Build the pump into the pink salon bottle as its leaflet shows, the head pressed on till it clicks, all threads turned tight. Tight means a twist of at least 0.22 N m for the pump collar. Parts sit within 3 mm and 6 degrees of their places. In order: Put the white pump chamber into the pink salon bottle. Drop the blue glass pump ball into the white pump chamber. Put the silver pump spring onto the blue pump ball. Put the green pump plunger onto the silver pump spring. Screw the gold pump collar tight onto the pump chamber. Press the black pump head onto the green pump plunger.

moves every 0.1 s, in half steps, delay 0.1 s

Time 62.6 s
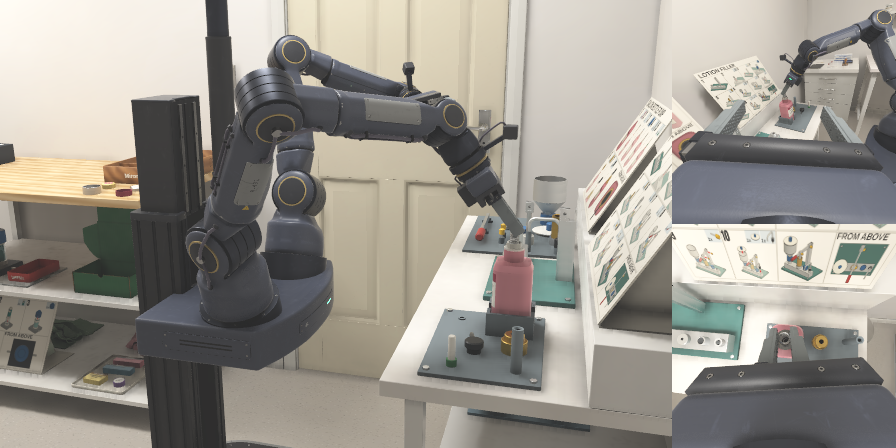C515 R578582544559580492485500401016e474524516 L553541647518507402404522484110e470510689

hold
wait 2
R498500498500500500515
hold
hold
R498498500
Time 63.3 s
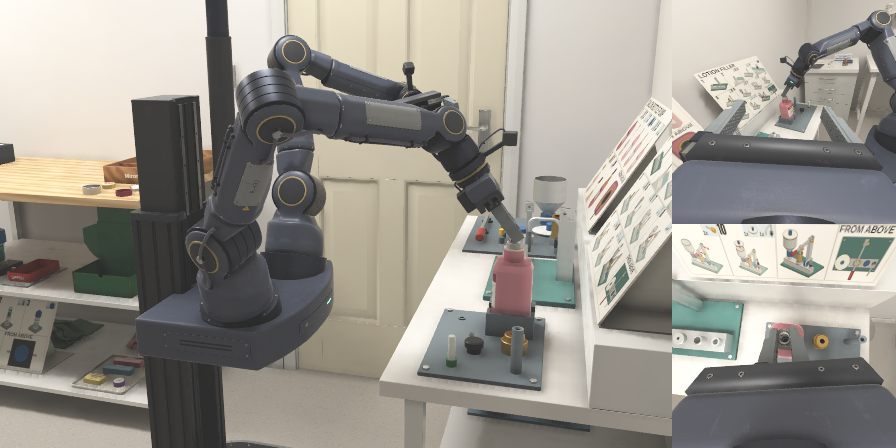C515 R578585544559580492486500401016e474524516 L553541647518507402404522484110e470510689

hold
hold
hold
hold
R484490485500504500495
R468484466500508500500
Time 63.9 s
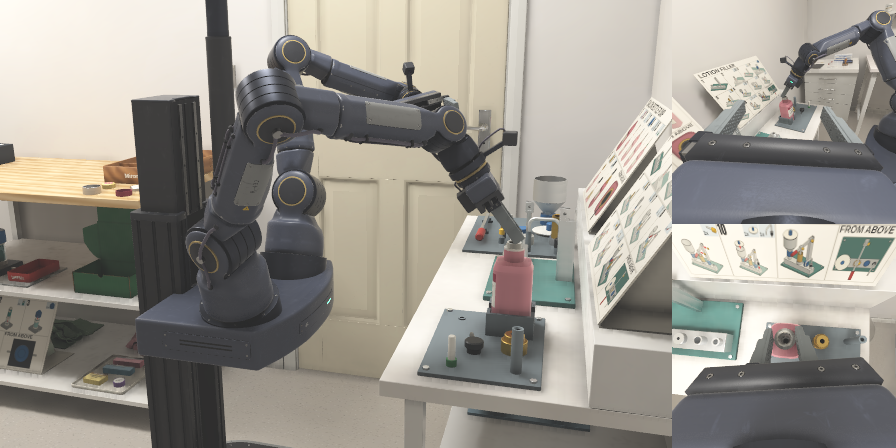C515 R578585544559581492485500401031e474524516 L553541647518507402404522484110e470510689

R449498446500510500500
R437516430500512500500
R432528425500512502500
R431534427500512502500
R433546429500512502500
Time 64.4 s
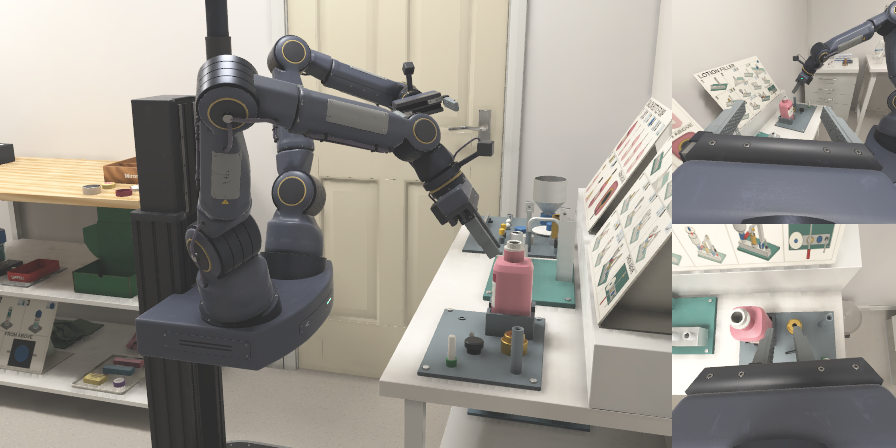C515 R563588527557581486475500403026e458519516 L553541647518507402404522484110e470510689

R440556433500512502500
R445564438500512502500
R449568446500512502500
R463560461500510500500
R476548477500508500500
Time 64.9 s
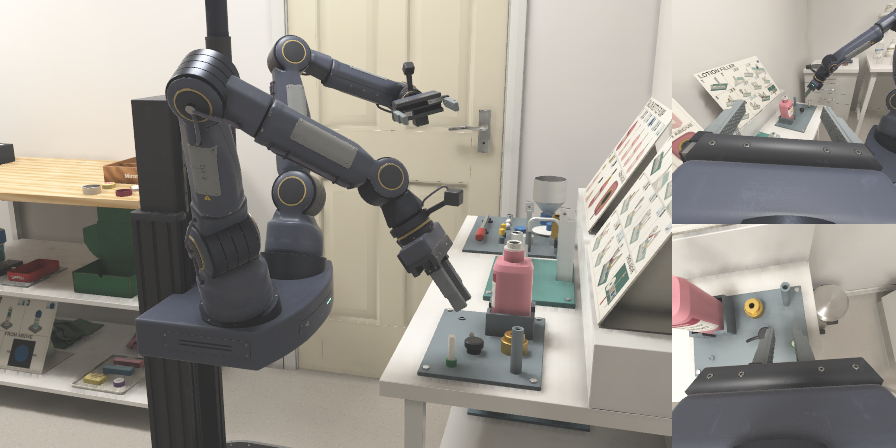C515 R548604510554582480464500407026e449517518 L553541647518507402404522484110e470510689

R487526489
R495510495
hold
hold
hold
R498518502
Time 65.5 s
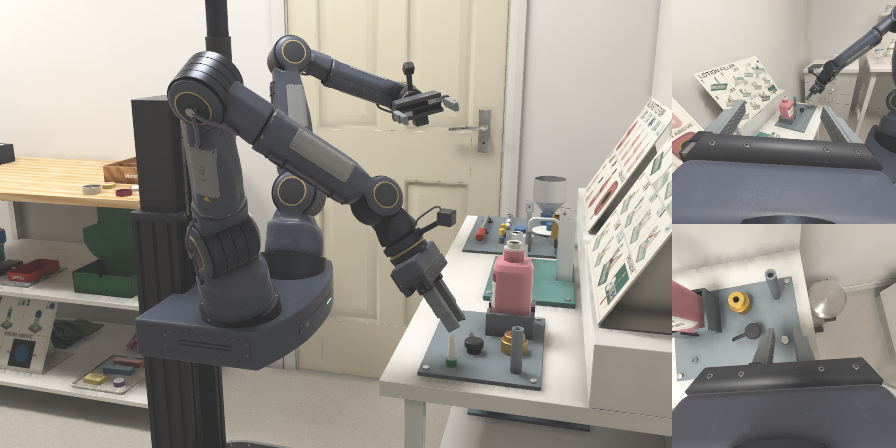C515 R546610508553582478462500408026e450517517 L553541647518507402404522484110e470510689

R498538502
R498542500
R498532500
R498516500
hold
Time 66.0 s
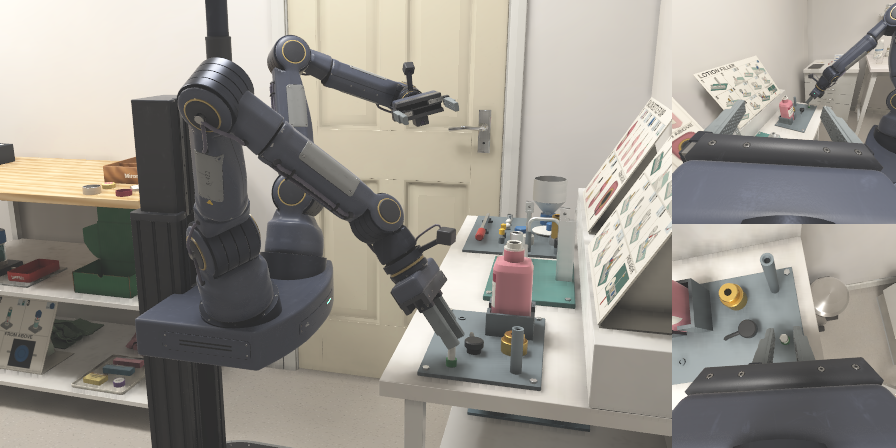C515 R546618508554582478462500408026e454520514 L553541647518507402404522484110e470510689

hold
R498498500498500500474
hold
hold
hold
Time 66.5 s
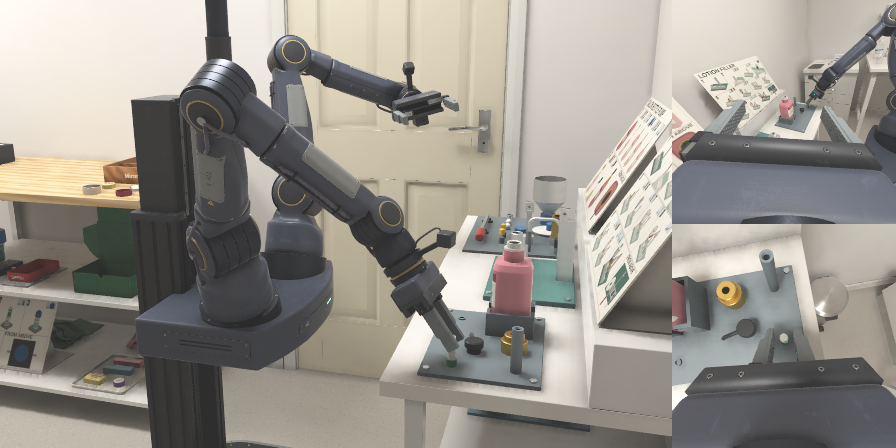C515 R546618508553582478462500408022e455520514 L553541647518507402404522484110e470510689

hold
hold
hold
hold
R498468500500498500500
R500434502500494500500
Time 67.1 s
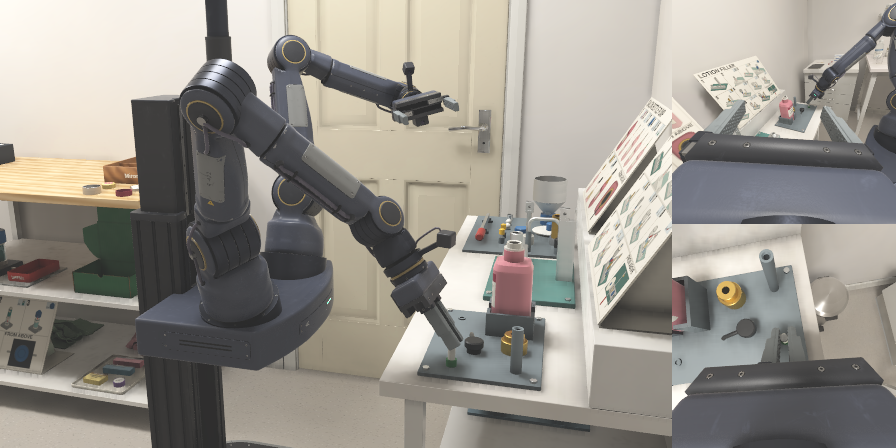C515 R546618508553582478462500407011e455520514 L553541647518507402404522484110e470510689

R511414514500492500500
R525410529502490500500
R534412542502490500500e488494509
R542412550500488500500
R547424555500488500500
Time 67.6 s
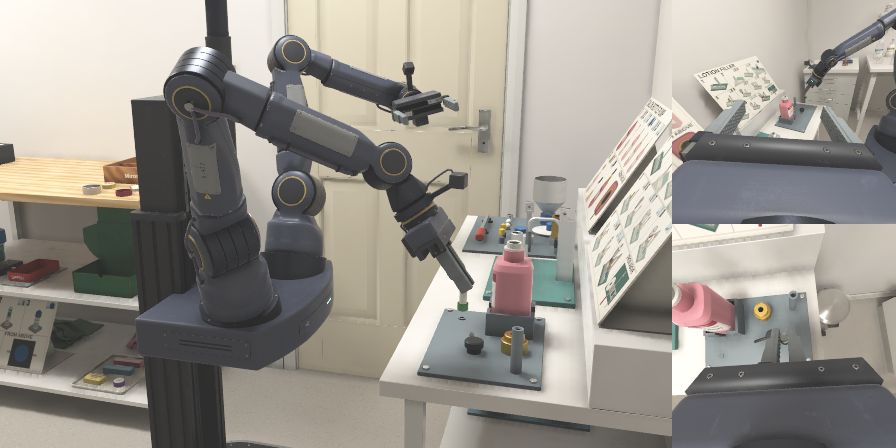C515 R552595515555582483470500405011e448516520 L553541647518507402404522484110e470510689

R553430562500490500500
R558442565500490500500
R563452570500490498500
R566458574502490498500
R563466572502490498500
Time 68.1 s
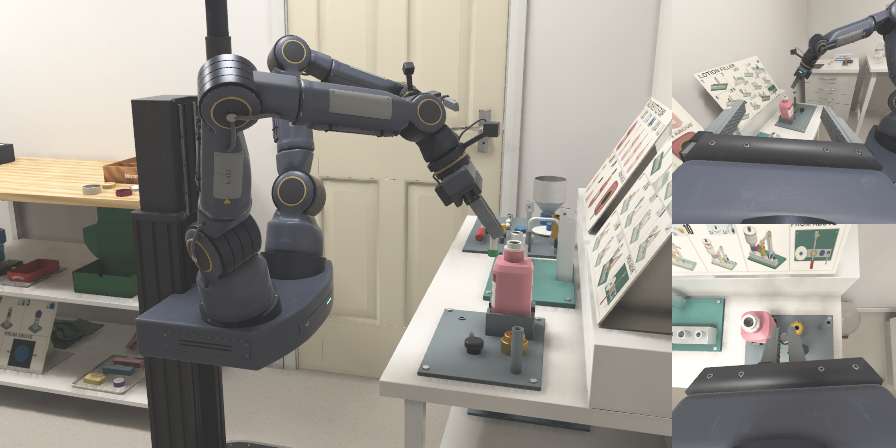C515 R568578533556582488480500402011e459519517 L553541647518507402404522484110e470510689

R550482559500490498500
R533494540500492500500
R517498521
hold
R500498500500500498500
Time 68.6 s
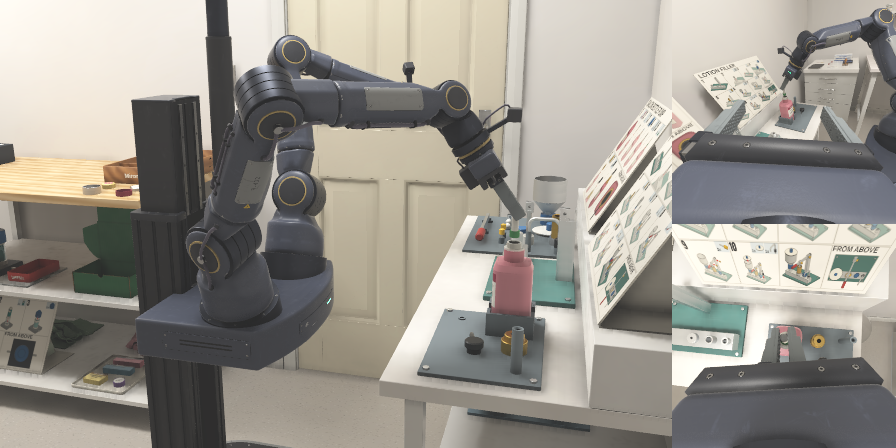C515 R578575544557582493486501401011e473523517 L553541647518507402404522484110e470510689

hold
hold
hold
R496506499
R496512499
R496514499
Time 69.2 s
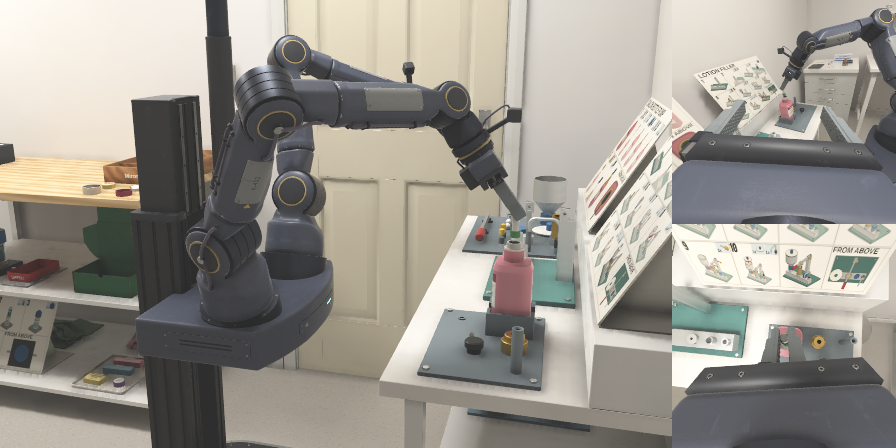C515 R578576544557582492486501401011e473523517 L553541647518507402404522484110e470510689

R498514500
R498516500
R498518500
R498522500
R498522500
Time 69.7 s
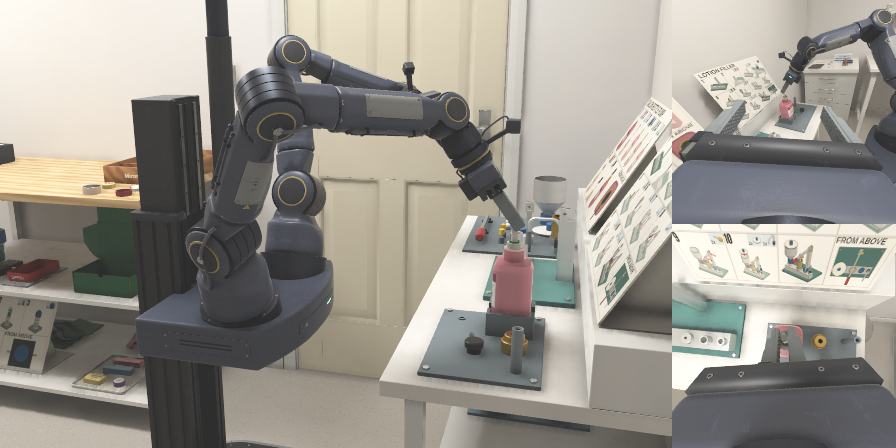C515 R578580544557582492486500401011e474523517 L553541647518507402404522484110e470510689

R498512500
hold
hold
hold
R498500498500500498515
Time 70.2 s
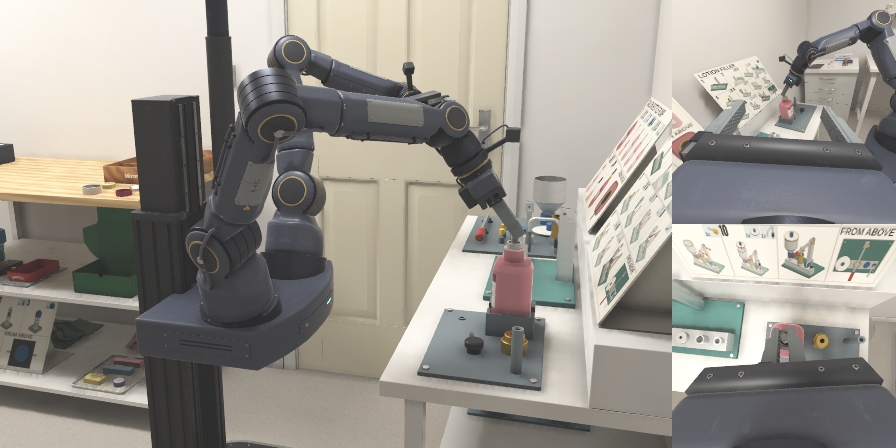C515 R578583544557582492486501401011e474524516 L553541647518507402404522484110e470510689

hold
hold
hold
hold
R498498500
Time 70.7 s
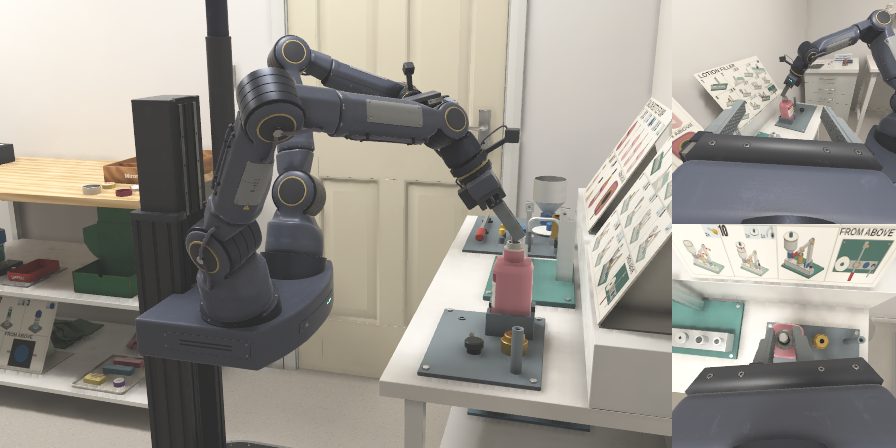C515 R578584544558581492486500401026e474524516 L553541647518507402404522484110e470510689

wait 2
R492476500498490509531
R483462498495478515500
R459486493494472520500
R437520485492472520500
R432536480492472520500
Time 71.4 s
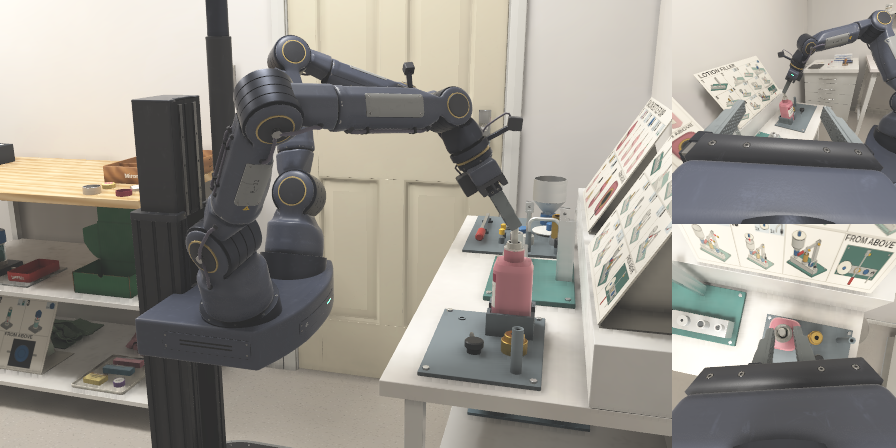C515 R574580543550586497500497400034e472524515 L553541647518507402404522484110e470510689

R438540479495472522500
R456544475495470522500
R475548471495470522500
R497550468495472522500e540542469
R515554464493472522500
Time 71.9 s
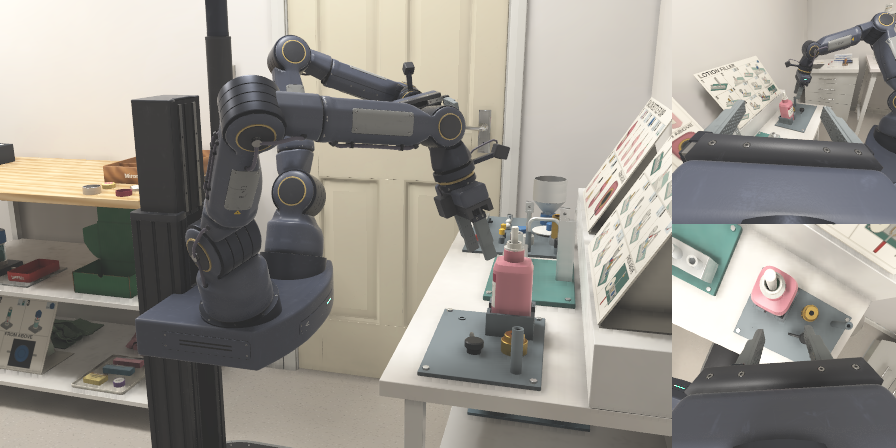C515 R561591537532595503528493404057e468527509 L553541647518507402404522484110e470510689

R526556461492472520500
R532556460492470520500
R534556458493470522500
R532556460494472520500
R526552468494476518500
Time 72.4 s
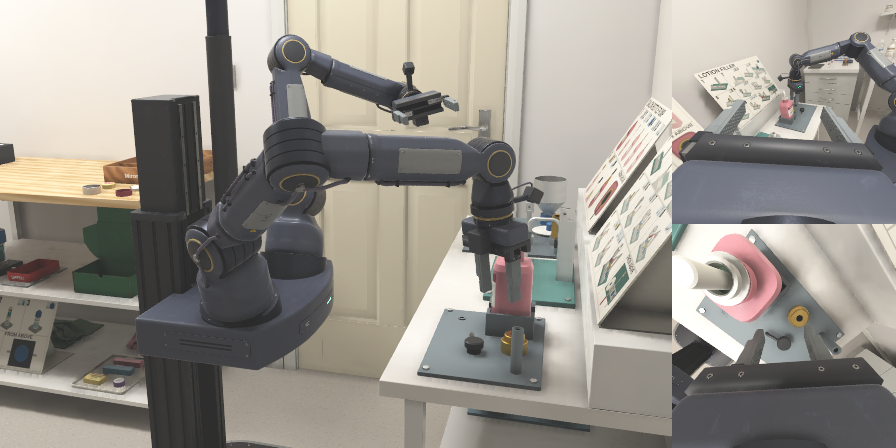C515 R568607526511599503555496416057e486542504 L553541647518507402404522484110e470510689

R516544478493480514500
R508526490496488509500
R501508496498496502500
hold
hold
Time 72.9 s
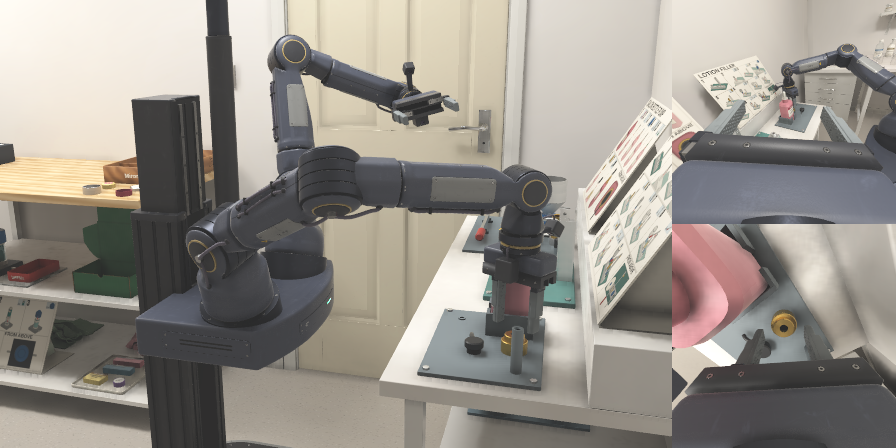C515 R572616521500600500567500426057e496551506 L553541647518507402404522484110e470510689

hold
R498516500
R498534500
R498536500
R498528502
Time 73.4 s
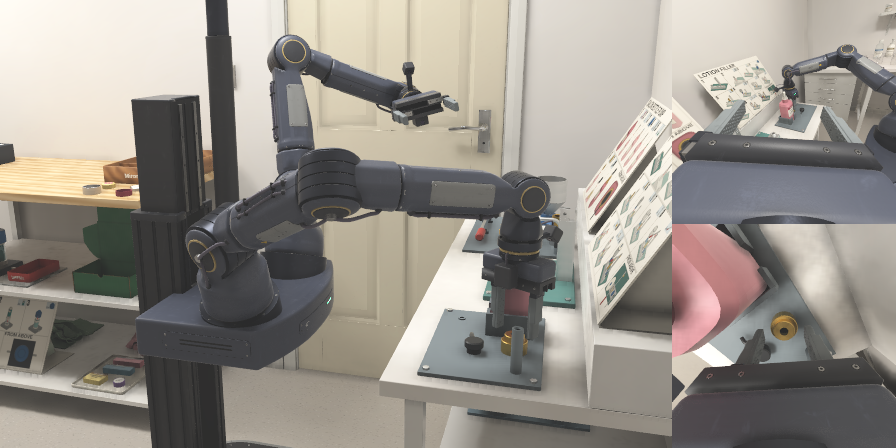C515 R572620521500600500567500426057e496552505 L553541647518507402404522484110e470510689

R498522500
R498520498
R498514500
hold
R498498500
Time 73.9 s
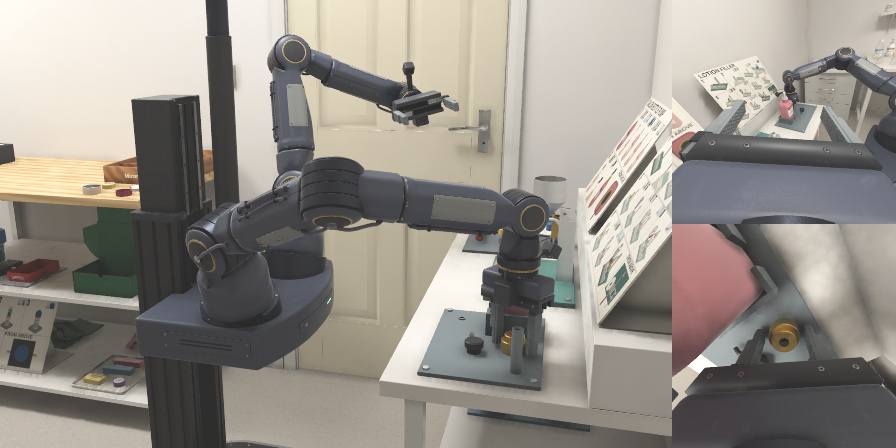C515 R572627521500600500567500426057e497554504 L553541647518507402404522484110e470510689

R498496500500500500480
hold
R498498500
hold
hold
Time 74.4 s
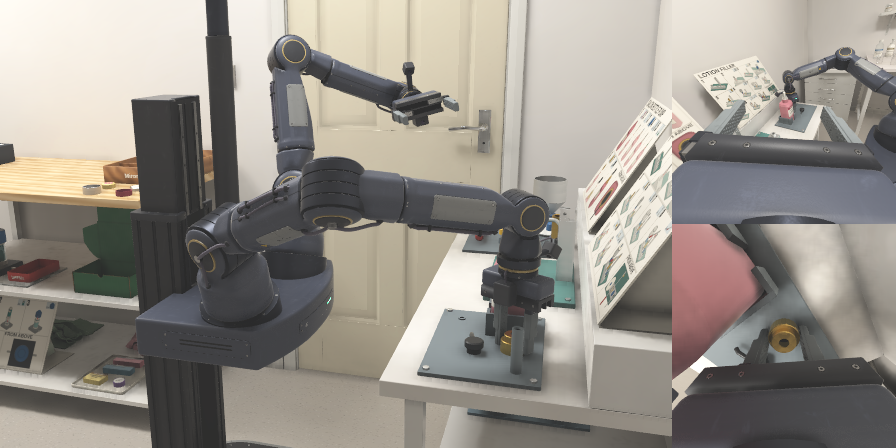C515 R572626521500600500567500426042e497554504 L553541647518507402404522484110e470510689

hold
R498498500500500498492
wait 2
R500500500
hold
R498494500
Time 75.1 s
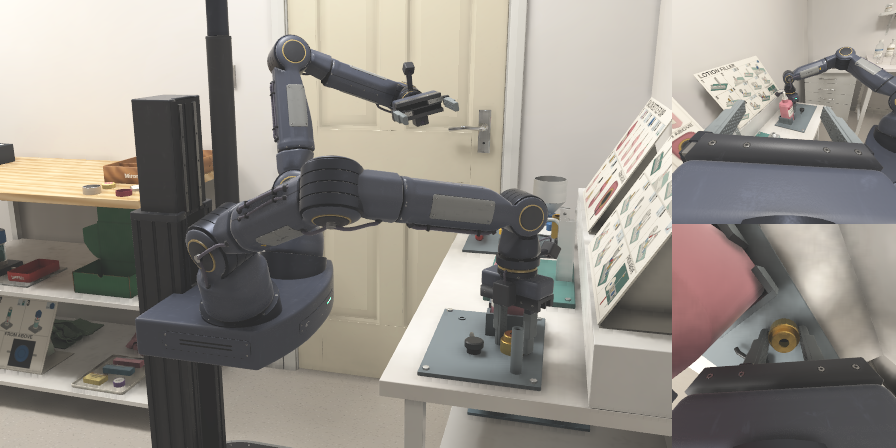C515 R572626521501600500567499426042e497554504 L553541647518507402404522484110e470510689

R498470500500490500500
R498442500500476500500
R498422500500468500500
R498414498500466500500
R498410500500464500500
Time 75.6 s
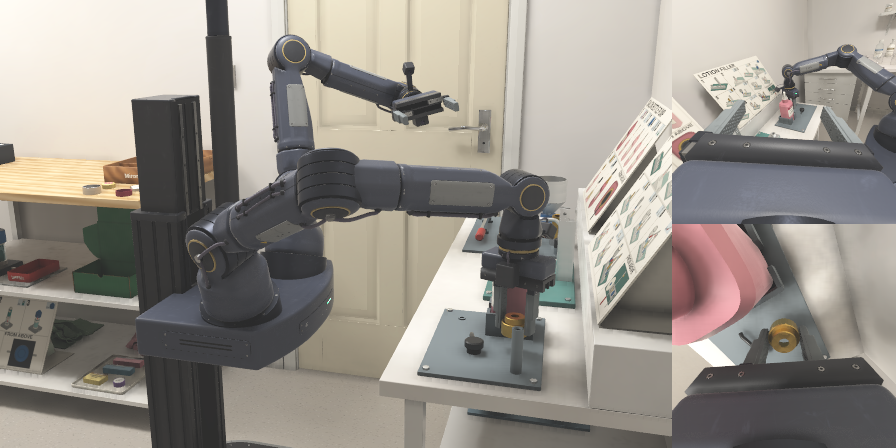C515 R572616521501600500577499436042e495551505 L553541647518507402404522484110e470510689

R500414500500466500500
R498412500500464502500
R498412502500464500500
R499414506498464500500
R501418514498466500500
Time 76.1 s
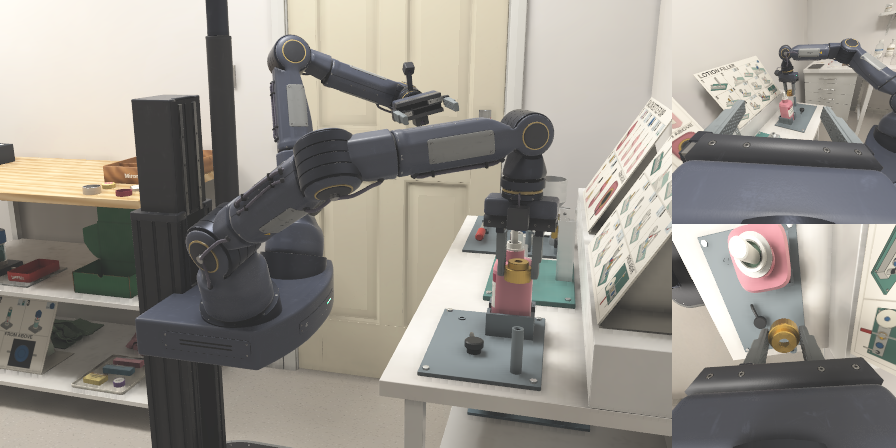C515 R572592521500600501594500466042e495544510 L553541647518507402404522484110e470510689

R504434536500466500500
R507448558500464500500
R510468574500464500500
R513484577500466500500
R510496565500470500500
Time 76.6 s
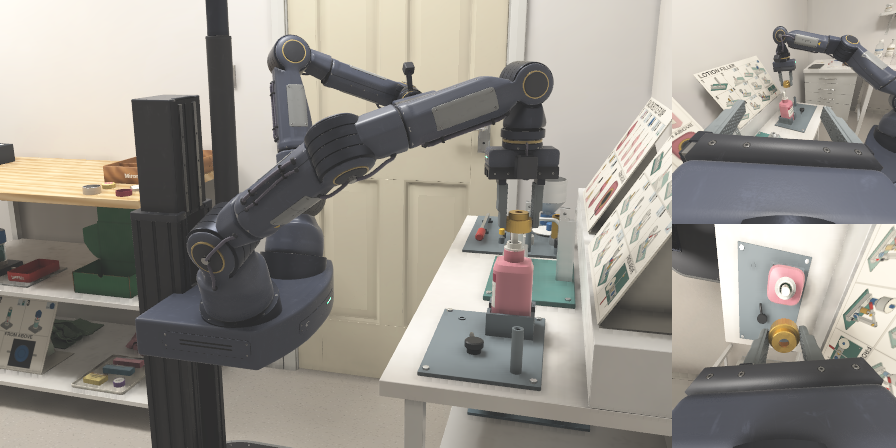C515 R574576533500600500600500499042e501541520 L553541647518507402404522484110e470510689

R505506550500476500500
R502506526500486500500
R500502510502494500500
hold
hold
